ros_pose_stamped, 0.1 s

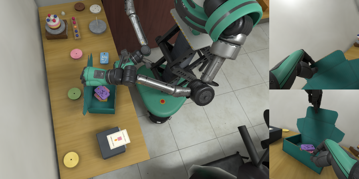R 471 107 868, 45 34 -83, 89 -20 41, 0, tips 17 42 124, 16 54 125, 6 45 63, -10 43 56, -22 41 51. L 619 139 1051, 41 -31 -86, -80 32 -50, 0, tips 15 -40 123, 17 -52 125, 6 -45 63, -10 -43 56, -22 -42 51. Base. Camera 602 552 1792, -20 -36 -91, -93 36 6
right_pose: {position: {x: 0.4706, y: 0.1067, z: 0.8683}, orientation: {x: 0.717, y: 0.632, z: 0.294, w: 0.025}}
right_gripper: {position: 0.0000}
right_thumb: {thumb_x: 0.0168, thumb_y: 0.0419, thumb_z: 0.1235}
right_index: {index_x: 0.0163, index_y: 0.0539, index_z: 0.1254}
right_middle: {middle_x: 0.0064, middle_y: 0.0447, middle_z: 0.0625}
right_ring: {ring_x: -0.0101, ring_y: 0.0432, ring_z: 0.0555}
right_little: {little_x: -0.0219, little_y: 0.0415, little_z: 0.0508}
left_pose: {position: {x: 0.6192, y: 0.1385, z: 1.0509}, orientation: {x: -0.525, y: 0.807, z: -0.253, w: 0.092}}
left_gripper: {position: 0.0000}
left_thumb: {thumb_x: 0.0153, thumb_y: -0.0401, thumb_z: 0.1234}
left_index: {index_x: 0.0166, index_y: -0.0522, index_z: 0.1251}
left_middle: {middle_x: 0.0065, middle_y: -0.0447, middle_z: 0.0627}
left_ring: {ring_x: -0.0101, ring_y: -0.0428, ring_z: 0.0561}
left_little: {little_x: -0.0220, little_y: -0.0418, little_z: 0.0511}
base: {forward: 0.0000, left: 0.0000, turn_left: 0.000}

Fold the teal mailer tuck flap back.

right_pose: {position: {x: 0.4702, y: 0.1068, z: 0.8687}, orientation: {x: 0.716, y: 0.632, z: 0.294, w: 0.025}}
right_gripper: {position: 0.0003}
right_thumb: {thumb_x: 0.0164, thumb_y: 0.0646, thumb_z: 0.1130}
right_index: {index_x: 0.0217, index_y: 0.0278, index_z: 0.1116}
right_middle: {middle_x: 0.0064, middle_y: 0.0447, middle_z: 0.0623}
right_ring: {ring_x: -0.0102, ring_y: 0.0437, ring_z: 0.0552}
right_little: {little_x: -0.0215, little_y: 0.0415, little_z: 0.0508}
left_pose: {position: {x: 0.6112, y: 0.1415, z: 1.0486}, orientation: {x: -0.502, y: 0.791, z: -0.322, w: 0.138}}
left_thumb: {thumb_x: 0.0183, thumb_y: -0.0649, thumb_z: 0.1116}
left_index: {index_x: 0.0218, index_y: -0.0270, index_z: 0.1120}
left_middle: {middle_x: 0.0065, middle_y: -0.0446, middle_z: 0.0625}
left_ring: {ring_x: -0.0103, ring_y: -0.0423, ring_z: 0.0562}
left_little: {little_x: -0.0214, little_y: -0.0414, little_z: 0.0511}
base: {forward: 0.0000, left: 0.0001, turn_left: 0.000}
